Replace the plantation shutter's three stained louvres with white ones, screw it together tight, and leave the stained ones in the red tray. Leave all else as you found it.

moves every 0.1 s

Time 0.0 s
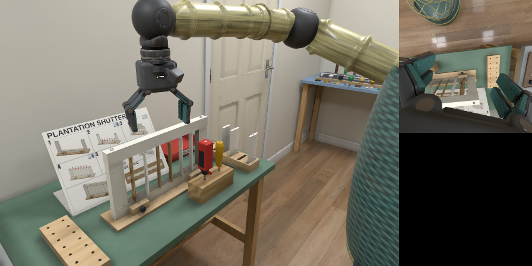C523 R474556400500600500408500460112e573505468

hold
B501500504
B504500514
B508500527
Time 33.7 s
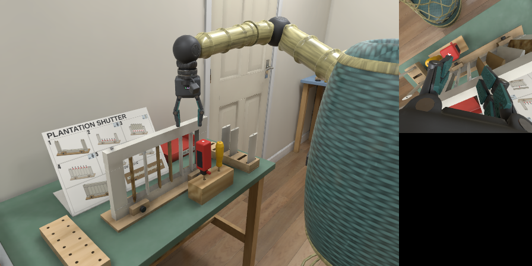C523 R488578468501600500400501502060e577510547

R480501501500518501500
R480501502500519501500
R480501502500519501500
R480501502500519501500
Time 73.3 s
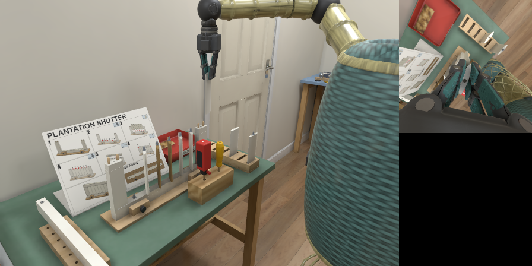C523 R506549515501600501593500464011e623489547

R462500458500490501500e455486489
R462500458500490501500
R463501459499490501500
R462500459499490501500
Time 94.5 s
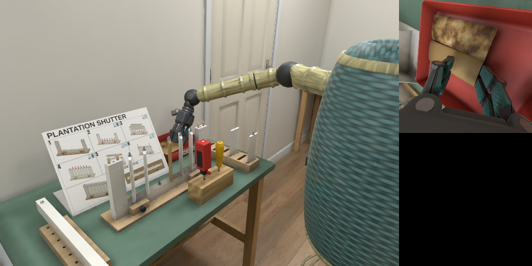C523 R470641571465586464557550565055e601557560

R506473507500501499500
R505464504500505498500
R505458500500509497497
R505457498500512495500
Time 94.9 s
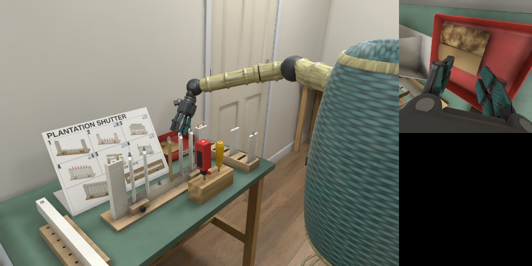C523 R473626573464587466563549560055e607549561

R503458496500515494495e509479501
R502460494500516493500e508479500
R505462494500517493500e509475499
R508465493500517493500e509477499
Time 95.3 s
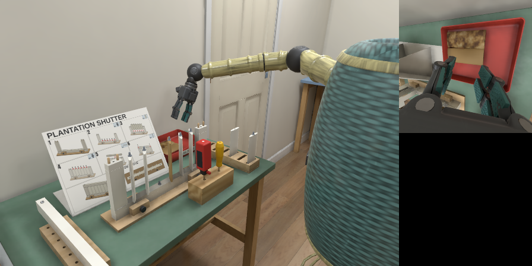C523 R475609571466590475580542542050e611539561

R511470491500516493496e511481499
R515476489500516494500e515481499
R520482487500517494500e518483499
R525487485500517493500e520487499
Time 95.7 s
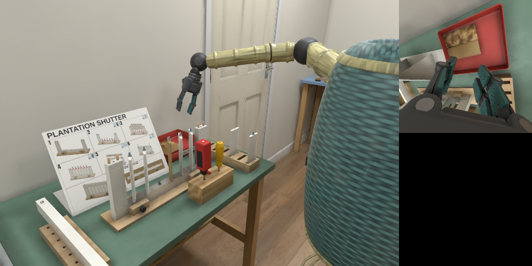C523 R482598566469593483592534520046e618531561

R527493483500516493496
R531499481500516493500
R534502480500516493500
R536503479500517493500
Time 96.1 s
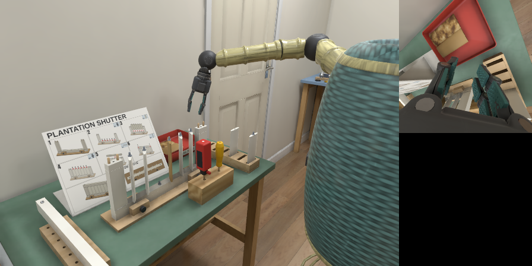C523 R495597558475596490597525495042e629527560

R536503479500517493495
R536504479500516493500
R536505479500516493500e523505499
R535504479500517493500
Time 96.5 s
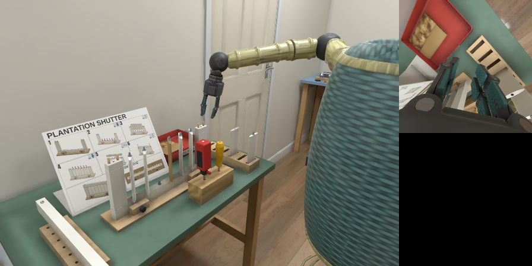C523 R511599549482598496594516471037e640527559

R535504480499517492496
R536504479499516492500
R536504478500516493500
R535503479500516493500
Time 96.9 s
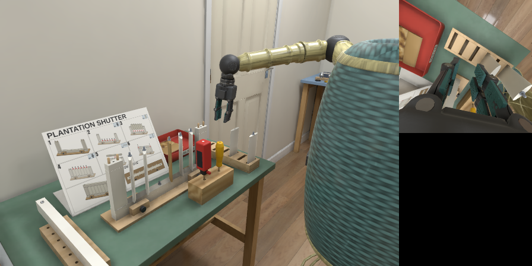C523 R527601540491600499585508447033e650529558

R533503481500515493500
R526503485500512494500
R517502489499508496497
R508502494499504497500
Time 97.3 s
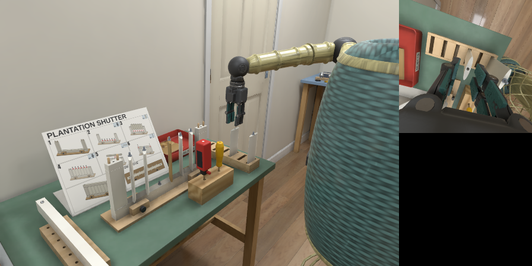C523 R538602533498600500574502433031e656531557

R503501498
hold
R500499499500500500500
hold
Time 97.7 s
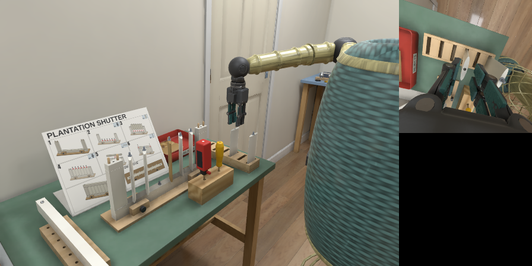C523 R539602533499600500573500432030e656531557

hold
R499500500
hold
hold
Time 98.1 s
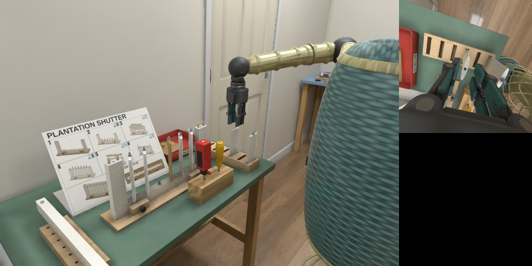C523 R539602533499600500573500432030e656531557

R499509498
R498518497501500500500
R499521498
R499519499
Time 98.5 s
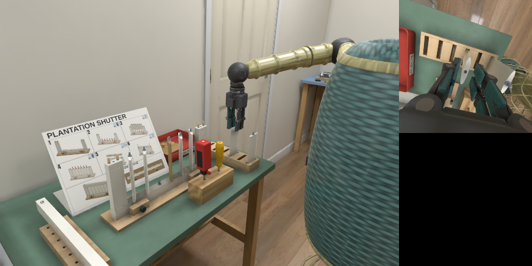C523 R538608532500600501573501432030e654531558

R500517499e500508502
R500515499e498506501
R500509500e499502500
Re501502500
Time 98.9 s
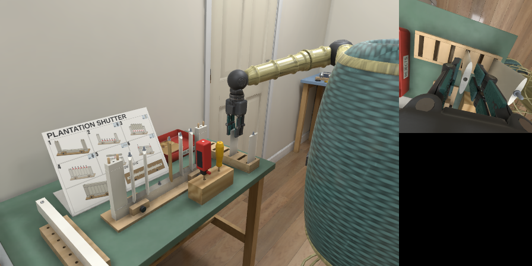C523 R538615532499600501573501432030e653533558

hold
R500499499500500500470
hold
hold
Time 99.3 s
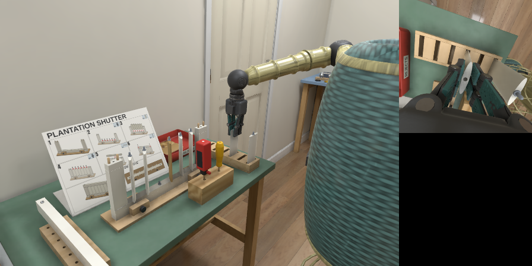C523 R538615532499600501573501432011e653534558

hold
hold
hold
R500494499
R500489499
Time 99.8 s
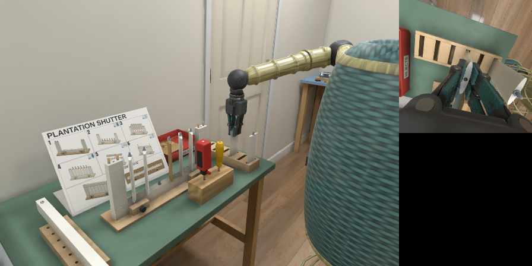C523 R538614532499600501573501432011e653534558

R500486499
R500486499
R499486500
R500487500
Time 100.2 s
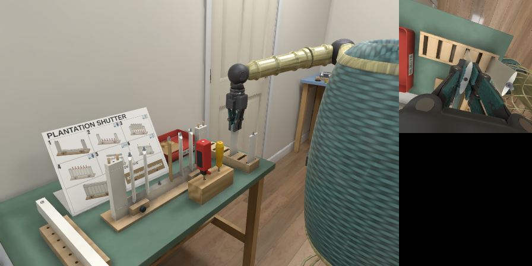C523 R538608532499600501573501432011e654532558

R500485499
R499481499
R499470500
R500459499
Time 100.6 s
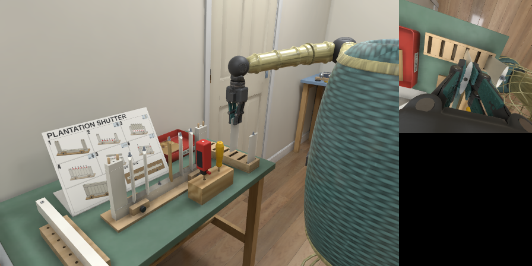C523 R538599532499600501573501432011e655530557

R500451499
R499447499
R499446499500497500500
R499446499500494500500e497488498
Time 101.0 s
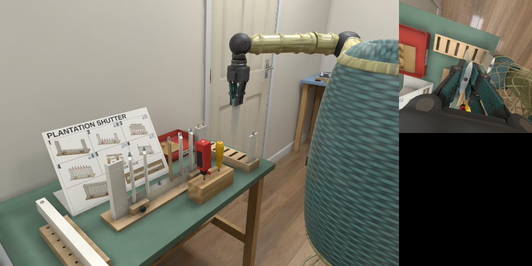C523 R538577532499600501574502433011e657524556

R498445498500491499500
R495448496500489499500
R484456486500487500500
R472466476500485500500
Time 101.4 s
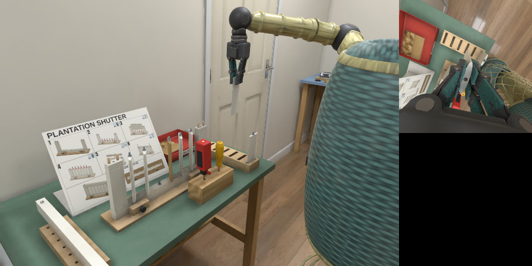C523 R536554529499600500584502446011e652516555

R464482468500486499500
R460495464500487500500e454477498
R459500463500488501500
R459500464499488501500
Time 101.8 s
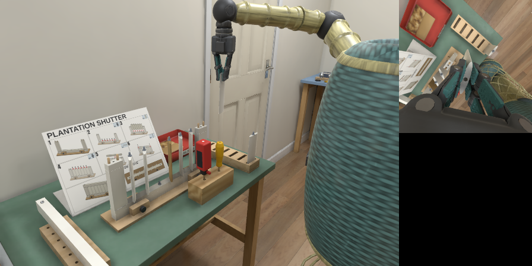C523 R519550515500600501593501464011e632504554

R459500463499488501500
R459500463500489501500e451485491
R459500463500488500500e449487490
R459501463499488500500e450487487
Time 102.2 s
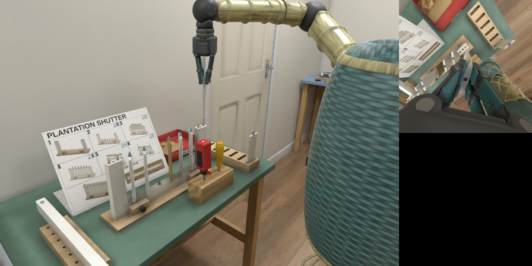C523 R501549500500600501598500482011e610496550

R458501463499488501500e451489485
R459500463500488501500e451492484
R459500463500488501500e451493482
R459501463500489501500e453495481
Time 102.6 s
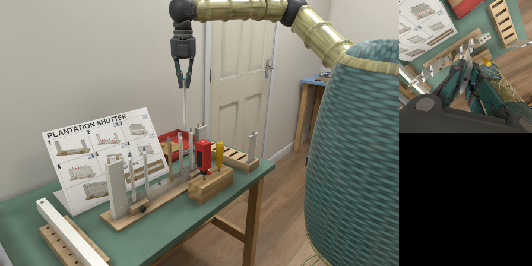C523 R483550484500600500600500500011e587491542

R459501463500489501500e453497479
R460502465499488501500
R464509468499489501500
R471519474500492501500
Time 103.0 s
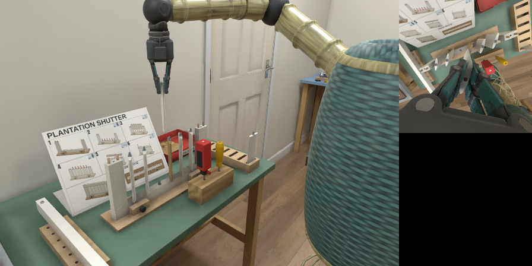C523 R466551469500600500599500517011e567491533

R483535486500496501500
R495549496e488522505
R500554501e492526509
R501555501e492525508
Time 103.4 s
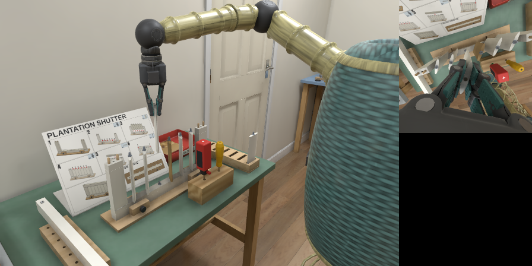C523 R462570465500600500598500521011e560498533

R500553500e492523506
R500551499e492522505
R501540500e493518503
R501526500e496512502
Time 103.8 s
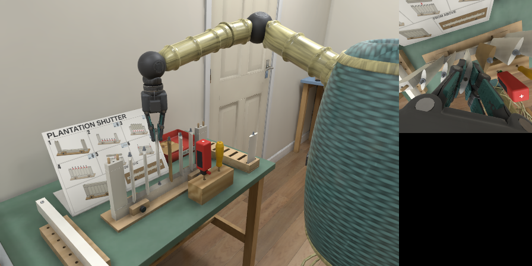C523 R461591465500600500598500521011e556508534

R501513500e498506501
Re500502501
hold
hold
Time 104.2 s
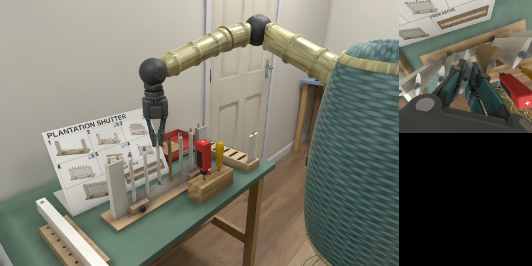C523 R462595465499600500598501521011e555509535

R499506499501499500500
R499512499
R500512500
R500508500
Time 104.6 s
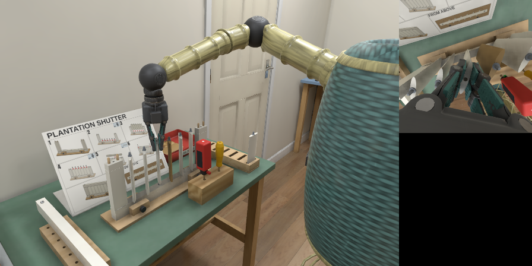C523 R461599465499600500598500521011e554511535

R500507500
R500507500
R500507500501500500500
R500507500
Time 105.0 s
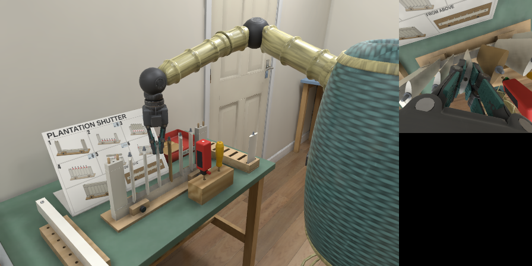C523 R461602465499600501598500521011e553512535

R500504499
R500501499
hold
hold
R500500500500500500516
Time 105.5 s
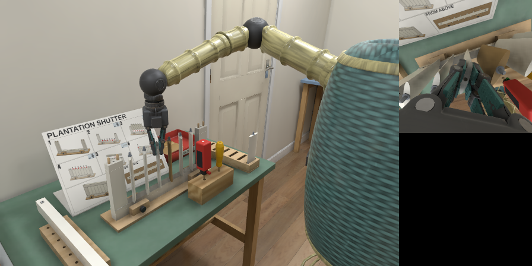C523 R461603465499600501598500521011e553512534

hold
hold
hold
R500499499
hold
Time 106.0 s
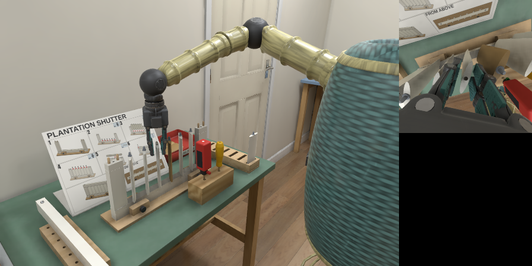C523 R461603465499600501598500521027e553512534

hold
hold
R500487500
R500473500
R502463501e510486501
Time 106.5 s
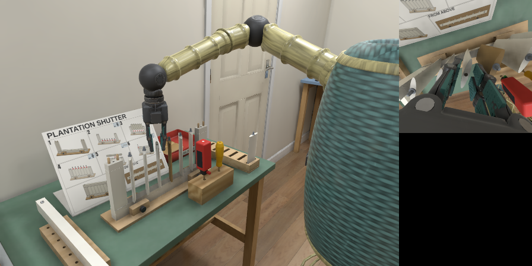C523 R461597465499600501598501521027e554509534

R506462503499501500500
R516473510
R525488516
R523501514500501500500
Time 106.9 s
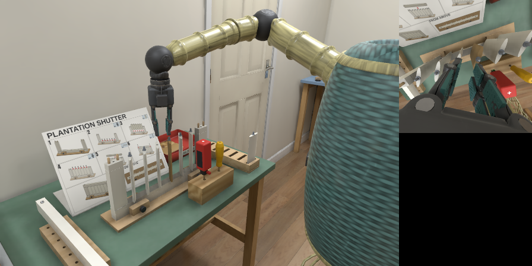C523 R468586469499600501598501521027e564505538

R514507509
R505507503
R501502500500500499500
hold
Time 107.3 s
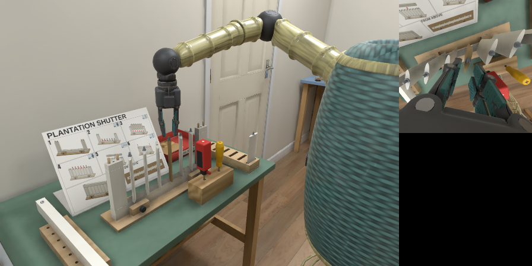C523 R472588471499600500598501520027e567505540

hold
hold
hold
R500509500
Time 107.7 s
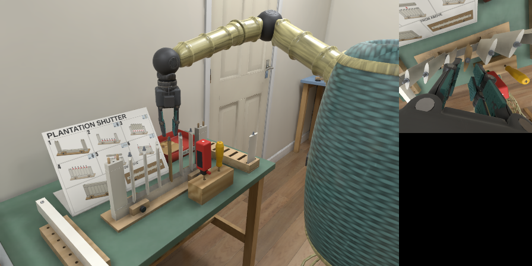C523 R472588471499600500598501520027e567505540

R500518500500501500500
R500519500
R500514500
R501508499
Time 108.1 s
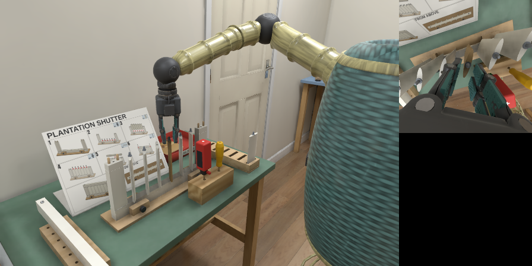C523 R472595472499600500598501519027e565508540

Re500504502
hold
R500500500500500500473
hold
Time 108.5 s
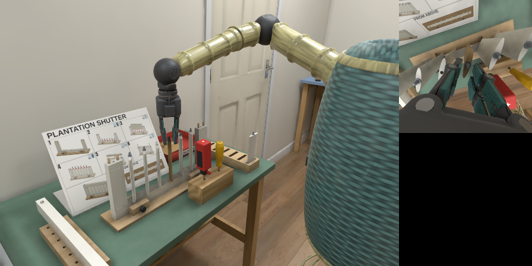C523 R472595471499600500598501519015e565509541

R500499500
hold
hold
hold
R500493500
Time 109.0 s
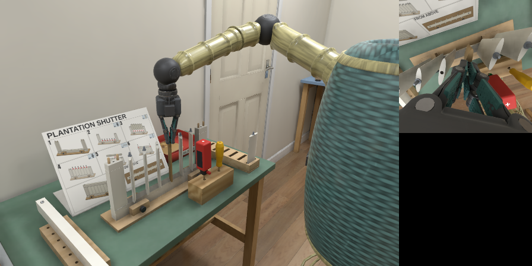C523 R472595472499600500598501519005e565509541

R499485499
R498480497
R495479494
R485486484500499500500
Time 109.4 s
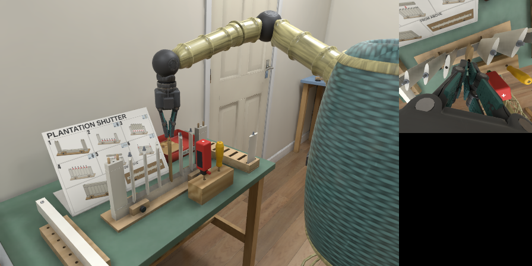C523 R471588470499600500598501519005e566505539

R477495474e472500483
R479505476500499500500e474504485
R487508485500499500500
R496505494
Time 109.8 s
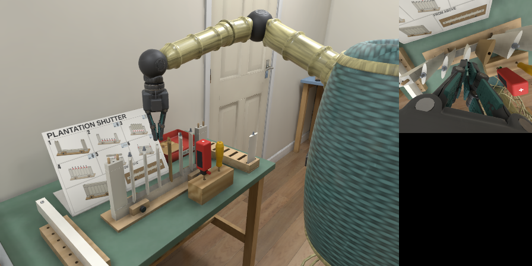C523 R463588461500600500598500521005e555505533

R499502499
hold
hold
R500506499
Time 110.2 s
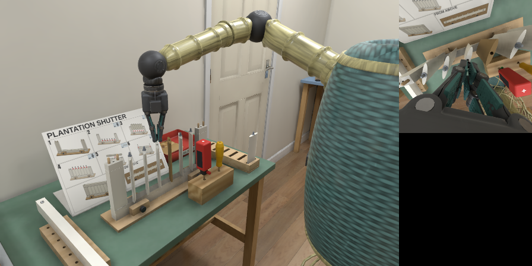C523 R462589461499600500598501521005e555506533

R500511500
R500512500
R500509500
R500508500
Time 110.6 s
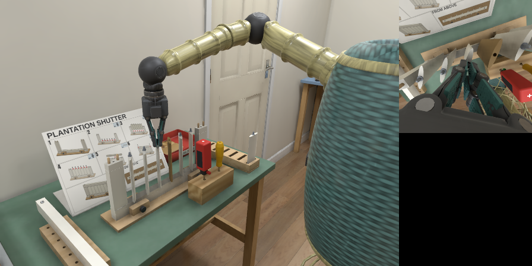C523 R462593461500600500598500521005e554508533

R500507500
R500505499
hold
hold
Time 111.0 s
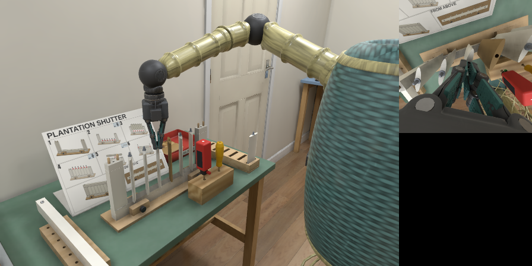C523 R462595461499600500598501521005e553508533

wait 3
R500500500
hold
hold
R500500500500500500516
R500499500
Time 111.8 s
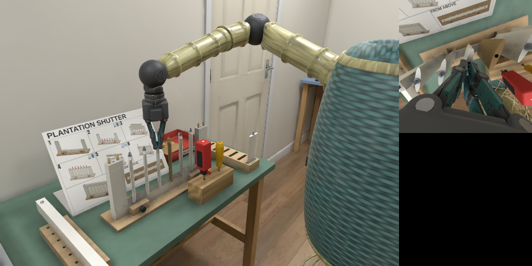C523 R462595461499600500598501521007e554508533

hold
hold
hold
hold
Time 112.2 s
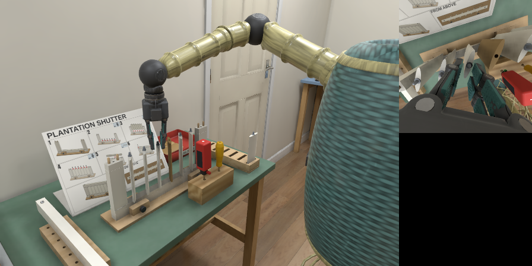C523 R462595461499600500598501521022e554508533

hold
hold
R500488499
R501477501
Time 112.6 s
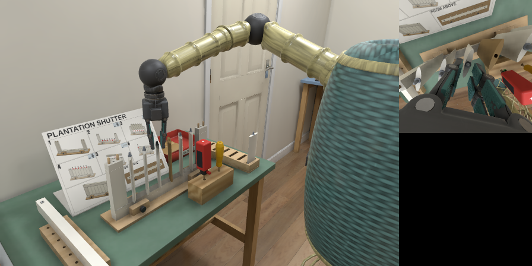C523 R462594461499600500598501521022e554508533

R505479507
R510489515500500500504
R515497526e524503517
R519500531e529507521
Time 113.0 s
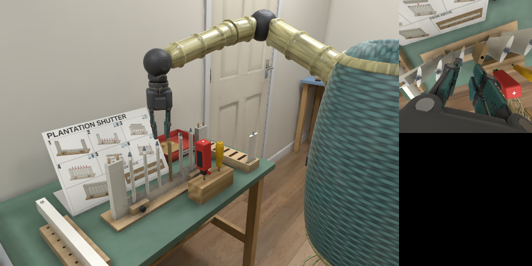C523 R466588468499600500598501521026e561505537

R516504525
R509507515
R503506505
hold
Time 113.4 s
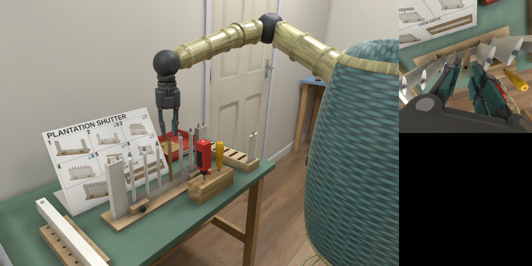C523 R471590475499600500598501521026e568508542

R500500500
hold
hold
hold
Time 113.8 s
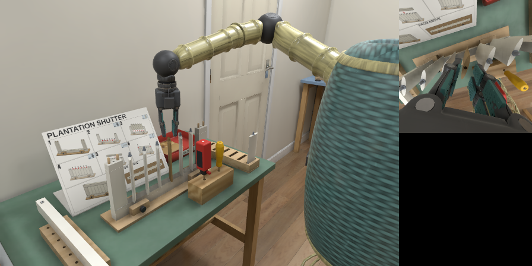C523 R471590476499600500598501521026e568508542

R500509499
R500518499
R500522499
R500521500
